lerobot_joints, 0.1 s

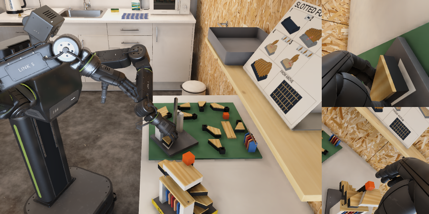R joints 142 47 -111 87 112 -66 15, 552 -200 1180, 13 6 -99, 90 42 14, 81, tips 13 -10 103, 18 89 104, 3 90 105, -11 90 102, -24 88 86. L joints 104 23 -126 96 49 -63 64, 605 128 804, 15 47 -87, -95 32 0, 23, tips 13 -21 104, 20 -57 105, 5 -54 105, -9 -36 47, -18 -35 43. Torso joints 593. Base. Camera 915 -764 1561, -32 79 -53, 92 38 1
{"right_j1.pos": 141.8, "right_j2.pos": 46.6, "right_j3.pos": -111.0, "right_j4.pos": 86.7, "right_j5.pos": 112.3, "right_j6.pos": -66.0, "right_j7.pos": 15.2, "right_grip.pos": 100, "right_thumb_x.pos": 12.5, "right_thumb_y.pos": -10.4, "right_thumb_z.pos": 103.3, "right_index_x.pos": 17.7, "right_index_y.pos": 89.0, "right_index_z.pos": 104.3, "right_middle_x.pos": 3.3, "right_middle_y.pos": 89.6, "right_middle_z.pos": 105.3, "right_ring_x.pos": -10.5, "right_ring_y.pos": 89.9, "right_ring_z.pos": 102.2, "right_little_x.pos": -23.7, "right_little_y.pos": 87.8, "right_little_z.pos": 85.8, "left_j1.pos": 104.3, "left_j2.pos": 22.8, "left_j3.pos": -125.6, "left_j4.pos": 96.2, "left_j5.pos": 48.9, "left_j6.pos": -63.3, "left_j7.pos": 64.1, "left_grip.pos": 28, "left_thumb_x.pos": 12.7, "left_thumb_y.pos": -20.5, "left_thumb_z.pos": 104.3, "left_index_x.pos": 20.1, "left_index_y.pos": -57.5, "left_index_z.pos": 105.4, "left_middle_x.pos": 5.1, "left_middle_y.pos": -54.1, "left_middle_z.pos": 105.2, "left_ring_x.pos": -9.0, "left_ring_y.pos": -35.9, "left_ring_z.pos": 46.7, "left_little_x.pos": -18.5, "left_little_y.pos": -34.8, "left_little_z.pos": 42.7, "t1.pos": 592.6, "forward.pos": 0.0, "left.pos": 0.0, "turn_left.pos": 0.0}

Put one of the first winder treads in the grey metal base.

{"right_j1.pos": 141.6, "right_j2.pos": 46.4, "right_j3.pos": -111.1, "right_j4.pos": 86.5, "right_j5.pos": 112.3, "right_j6.pos": -65.9, "right_j7.pos": 15.1, "right_grip.pos": 100, "right_thumb_x.pos": 12.5, "right_thumb_y.pos": -10.3, "right_thumb_z.pos": 103.3, "right_index_x.pos": 17.8, "right_index_y.pos": 89.0, "right_index_z.pos": 104.3, "right_middle_x.pos": 3.3, "right_middle_y.pos": 89.6, "right_middle_z.pos": 105.3, "right_ring_x.pos": -10.6, "right_ring_y.pos": 89.9, "right_ring_z.pos": 102.2, "right_little_x.pos": -23.7, "right_little_y.pos": 87.8, "right_little_z.pos": 85.8, "left_j1.pos": 101.9, "left_j2.pos": 23.2, "left_j3.pos": -124.6, "left_j4.pos": 95.5, "left_j5.pos": 46.8, "left_j6.pos": -63.5, "left_j7.pos": 64.2, "left_grip.pos": 10, "left_thumb_x.pos": 15.3, "left_thumb_y.pos": -40.6, "left_thumb_z.pos": 98.3, "left_index_x.pos": 18.7, "left_index_y.pos": -46.5, "left_index_z.pos": 102.4, "left_middle_x.pos": 4.7, "left_middle_y.pos": -44.5, "left_middle_z.pos": 101.5, "left_ring_x.pos": -8.7, "left_ring_y.pos": -35.7, "left_ring_z.pos": 46.8, "left_little_x.pos": -17.9, "left_little_y.pos": -34.0, "left_little_z.pos": 43.6, "t1.pos": 593.3, "forward.pos": 0.0, "left.pos": 0.0, "turn_left.pos": 0.0}
